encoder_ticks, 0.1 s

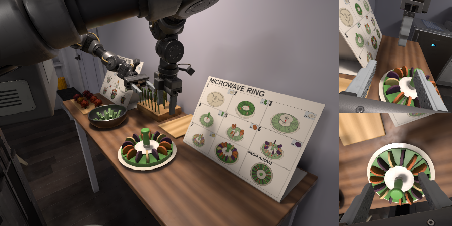R joints 105 11 -112 104 -60 12 -5, 480 -49 195, -5 13 -99, 14 -98 -14, 70. L joints 71 57 -107 116 4 16 -119, 464 118 206, 17 -96 -23, -98 -18 0, 60. Torso joints 806. Base. Camera 206 -695 497, 37 83 -43, 91 -42 -4
3241,2175,774,3227,1361,2188,1987,70,2860,2693,827,3365,2091,2236,691,60,806,0,0,2048

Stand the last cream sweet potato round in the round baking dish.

done
